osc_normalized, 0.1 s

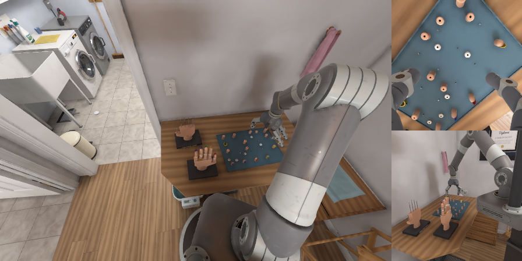R 644 -38 145, 7 -4 -100, -34 -94 2, 101, tips 0 -68 176, 30 125 157, 0 56 178, -30 125 157. Base. Head 20 54. Camera 9 182 879, 55 20 -81, 34 -94 0

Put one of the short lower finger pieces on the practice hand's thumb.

[-0.007, 0.020, -0.014, 0.005, 0.015, 0.109, -0.07, 0.000, 0.016, 0.003, 0.000, 0.000, 0.000, 0.000, -0.022, 0.000, 0.000, 0.000, 0.000, 0.000, 0.000, 0.000, 0.000, 0.000]
